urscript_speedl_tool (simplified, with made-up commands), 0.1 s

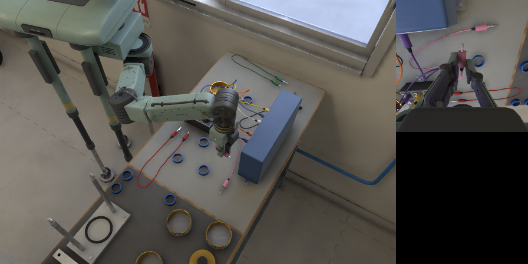R 58 946 582, 0 100 0, -63 0 -78, 12. Base. Camera 1963, -2 82 57, 100 3 0

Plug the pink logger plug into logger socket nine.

speedl(in_tool([0.018, -0.102, 0.028, 0.00, -0.03, -0.34]), a=5)
rq_move(254)
set_base([0.000, 0.000, 0.00])
